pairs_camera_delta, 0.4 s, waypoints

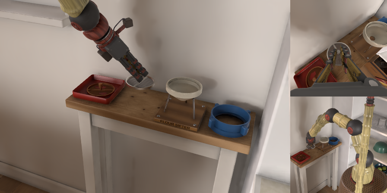R -22 -79 1001, 51 51 69, 52 45 -72, 13. Camera 538, 3 -86 -50

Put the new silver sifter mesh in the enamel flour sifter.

position x=+51 y=-42 z=-66 rotation rx=-1.5 ry=+2.1 rz=+4.7 grip=-13
